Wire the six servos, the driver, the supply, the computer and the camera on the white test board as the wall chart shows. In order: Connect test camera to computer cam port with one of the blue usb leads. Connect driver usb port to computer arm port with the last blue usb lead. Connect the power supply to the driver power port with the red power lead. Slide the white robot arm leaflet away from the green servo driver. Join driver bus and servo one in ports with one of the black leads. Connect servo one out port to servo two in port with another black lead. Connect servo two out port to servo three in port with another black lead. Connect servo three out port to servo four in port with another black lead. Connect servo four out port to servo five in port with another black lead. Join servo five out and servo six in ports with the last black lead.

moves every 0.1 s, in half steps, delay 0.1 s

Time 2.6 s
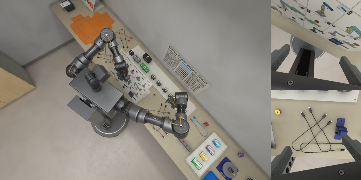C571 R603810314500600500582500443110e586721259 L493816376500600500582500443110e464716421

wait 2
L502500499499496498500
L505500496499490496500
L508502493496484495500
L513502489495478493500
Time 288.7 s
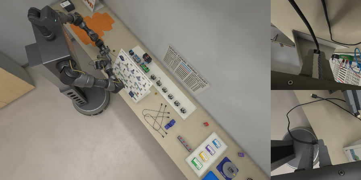C571 R427841425481589542591500542012e479780347 L451860458557547433572510568012e369786526

R518470485498498501500 L497390480477490530500
R517472483496498501500 L496394478477490530500
R519472482496498499500 L497398480478490527500e505458530
R517472483 L497404480479492529500
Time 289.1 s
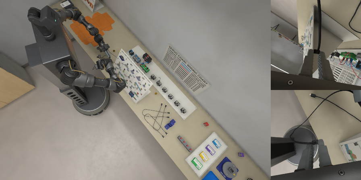C571 R430835422480589540591501543012e483774347 L450838454552547429562535570012e367777534

R518470485498498501500 L496410482480492528500
R518470485498498501500 L497412480482492528500
R519472482498498501500 L497420480484492527500
R519472482 L500422481484492527500
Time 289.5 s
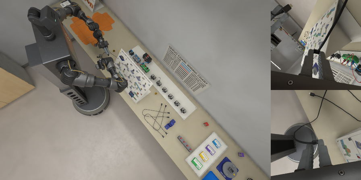C571 R434828419479590539590502544012e487769345 L450819450548548426549555567012e369769539

R519472482496498501500 L500428481484492527500
R520472484 L501428480486492526500
R520472484 L501432478486492526500
R521472482498500501500 L503434478486490526500
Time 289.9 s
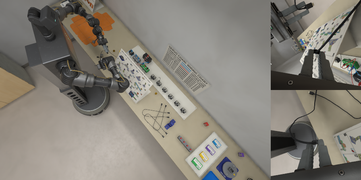C571 R438823416479590537590503544012e491762343 L450804446543548424533570563012e373763541

R521472482 L503438478489492527500
R521474482496500501500 L503440480491492527500
R519474482 L505442479491492527500
R521474482498498501500 L505446479489490527500e542464500
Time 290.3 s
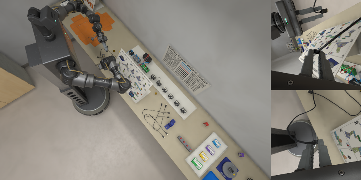C571 R442817412478591535590504544012e494757340 L450792442539550423515579559012e380758542

R521476482498498501500e513466476 L505448479489490527500
R521476482e515454477 L506448476491490529500
R521476482497500503500e515448477 L506448476491490529500
R521476482e511456477 L509450478492490531500
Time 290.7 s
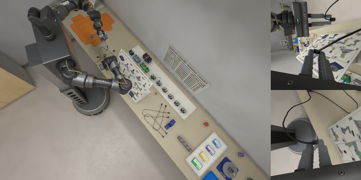C571 R447812408477591534589505545012e496749335 L452781438535552422495584553012e389751542

R523476481 L509454478492490531500
R522476479498500501500 L511456477493488532500
R524478478 L513458476493486534500
R524480478499500503500 L513460478496486536500
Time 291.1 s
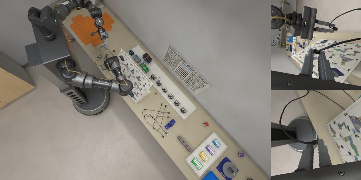C571 R451807404476591533589507545012e498742330 L454772433529554421472584547012e398743539

R524480478499500503500 L513466478496486536500
R526480478499500503500 L516470479496484536500
R524482478499500503500 L518474479498484535500
R527482480499500503500 L518478481498482535500
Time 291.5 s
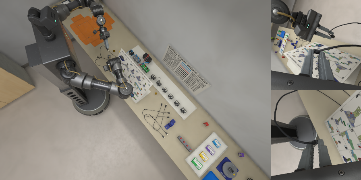C571 R456803400475591532589509545012e498737323 L457765429523558422447575540012e407736535

R526484478499500503500 L519486482500482534500
R526486478 L522490484500482534500
R526488478499502503500 L522494484502482533500
R528488477 L522498485502480533500
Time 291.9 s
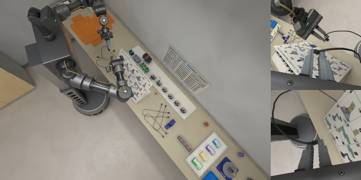C571 R462800396473591532589511545012e497734316 L461762425518563424426559532012e415731530

R527490475499502503500 L523506487504478535500
R527492475 L526508489504478535500
R527494475501500504500 L524512489505478532500
R530494476501500504500 L527518492506476530500
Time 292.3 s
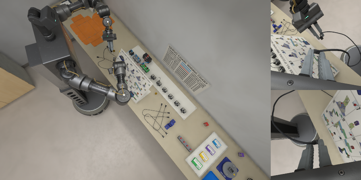C571 R467798391472591532589512544012e495732310 L466763423513568428410539520012e422727524

R528494477501502504500 L527522492506476530500
R528496477 L528524494508476529500
R527498475499502503500 L528526494508474529500
R527498475499502503500 L528530496510474528500
